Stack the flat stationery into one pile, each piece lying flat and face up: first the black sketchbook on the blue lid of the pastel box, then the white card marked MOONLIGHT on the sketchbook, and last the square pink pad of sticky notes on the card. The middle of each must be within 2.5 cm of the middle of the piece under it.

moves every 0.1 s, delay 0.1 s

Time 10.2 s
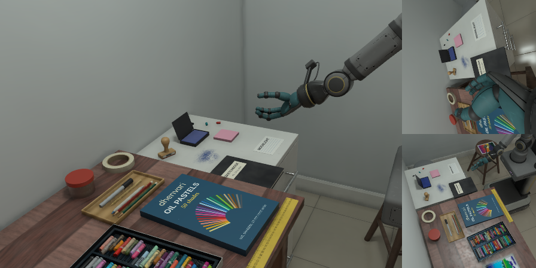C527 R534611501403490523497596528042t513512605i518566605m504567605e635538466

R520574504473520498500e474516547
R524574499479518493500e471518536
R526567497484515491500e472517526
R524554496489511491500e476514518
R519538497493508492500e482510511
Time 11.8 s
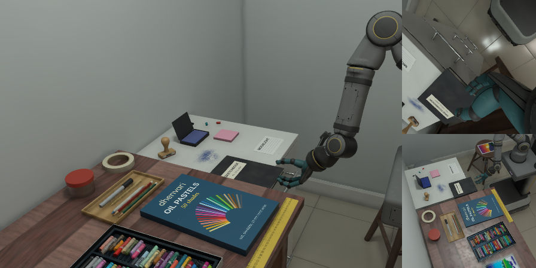C527 R549671500415514551512599493042t513512605i518566605m504567605e608568499

R503518498499500500500
hold
hold
hold
R493499505t500505500i500495500m500495500
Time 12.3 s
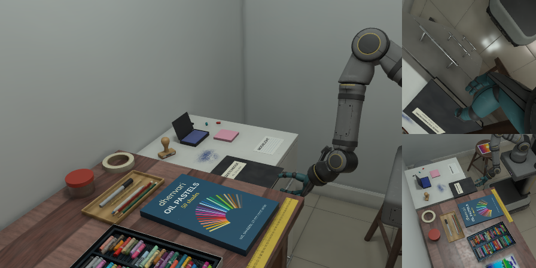C527 R550676499415514551512599492042t513512605i518566605m504567605e606572501

R485499509
R479499513t500505500i500495500m500495500
R480499513t500501500i500499500m499500500
R486499509t501511498i500493499m500497499
Rt500501500i500499500m500498500
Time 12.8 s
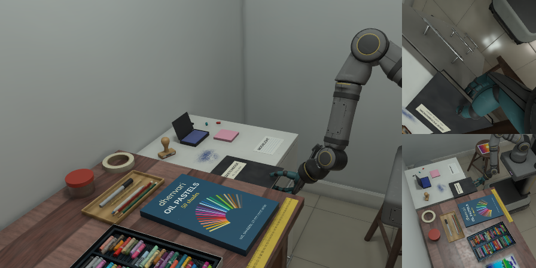C527 R543675503415514551512599492030t513518604i518560605m503561605e605573501

Rt500508498i500494499m500496499
Rt499497501i500502501m500500501
hold
R500500501
Ri500501500
Rt500506500i500493500m500494500
hold
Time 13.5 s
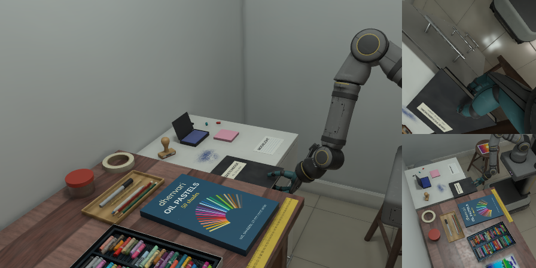C527 R542675504415514551512599492026t513520605i518558606m503559606e605573501

Rt500506500i500493500m500494500
Rt500505500i500493500m500494500
Rt500505500i500493500m500494500
Rt500505499i500497499m500494499
Rt501508497i500492497m500497498
